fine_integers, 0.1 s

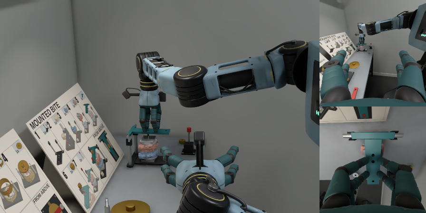R 367 -630 126, 0 1 -100, -45 -89 0, 16, tips 19 -15 129, 19 17 129, -19 17 129, -19 -15 129. L 450 41 298, -34 -94 -7, -94 34 0, 112, tips 19 66 131, 19 -66 131, -19 -66 131, -19 66 131. Base. Camera 754 843 679, -26 -92 -30, -96 28 -3
36693,-62963,12643,-30512,7241,53,1619,1871,-1535,12855,1857,1703,12926,-1857,1691,12931,-1857,-1538,12894,45029,4108,29848,9893,-14127,9187,11170,1859,6611,13104,1857,-6615,13101,-1857,-6615,13101,-1857,6615,13101,0,0,0

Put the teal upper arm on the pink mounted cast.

36704,-62917,12074,-30498,7271,64,123,1871,1660,10851,1857,-2900,9123,-1857,-2911,9127,-1857,2857,9193,45021,4098,29850,9882,-14121,9198,11170,1859,6612,13103,1857,-6616,13100,-1857,-6616,13100,-1857,6616,13100,-1,2,0
